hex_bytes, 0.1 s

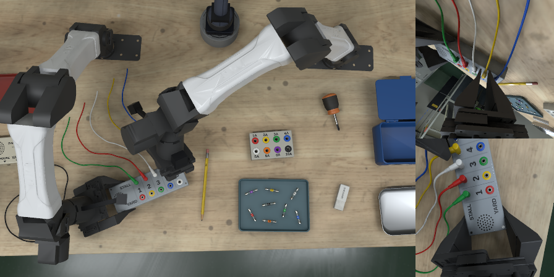R -192 981 21, 49 86 16, 35 -2 -94, 65. L -107 947 97, -6 83 -55, 84 34 42, 15. Camera 1000, 0 99 16, 100 0 0

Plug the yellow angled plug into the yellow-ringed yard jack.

8008008008008008004347FC80D80F7FD7FE7F6FFF
